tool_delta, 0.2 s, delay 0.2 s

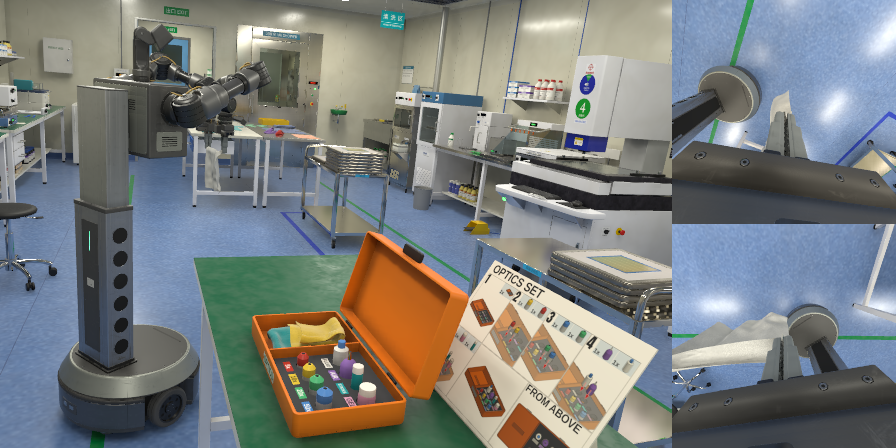R -484 328 2491, 0 100 0, 53 0 -85, 3. L -598 338 2667, 0 100 -1, 84 0 54, 3. Base. Camera 607, 2 25 97, 100 -9 0

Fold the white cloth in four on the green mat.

R500502500500500500497 L500500500500501500502 B426491643
